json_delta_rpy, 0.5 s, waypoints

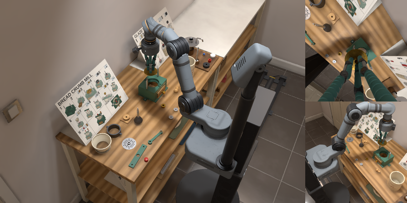R 551 -159 224, -1 0 -100, 100 1 -1, 18. Base. Camera -157 994 1423, 35 -58 -74, -86 -52 0

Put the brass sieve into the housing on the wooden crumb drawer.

{"arm": {"position": {"x": 8.2, "y": -37.3, "z": -78.9}, "rotation": {"roll": -0.4, "pitch": -0.5, "yaw": 0.0}, "grip": 0.07}, "base": {"forward": 0.0, "left": -0.1, "turn_left": 0.0}}
